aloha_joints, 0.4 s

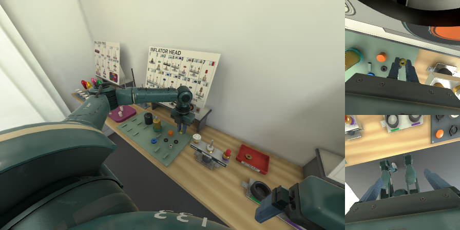R joints 98 33 -71 138 112 -100 108, 243 -99 215, 0 0 -100, 0 -100 0, 110. L joints 80 55 -86 98 84 -86 43, 474 282 56, 0 0 -100, 0 -100 0, 18. Torso joints 309. Base. Camera 98 53 485, 63 49 -60, 61 -79 0
[1.394, 0.962, -1.503, 1.712, 1.461, -1.503, 0.746, 0.16, 1.711, 0.583, -1.235, 2.409, 1.961, -1.752, 1.882, 1.00, 0.309, 0.000, 0.000, 0.000]

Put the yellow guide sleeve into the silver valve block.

[1.532, 0.886, -1.464, 1.783, 1.565, -1.648, 0.891, 0.00, 1.710, 0.584, -1.237, 2.410, 1.959, -1.751, 1.882, 1.00, 0.309, 0.000, 0.000, 0.000]
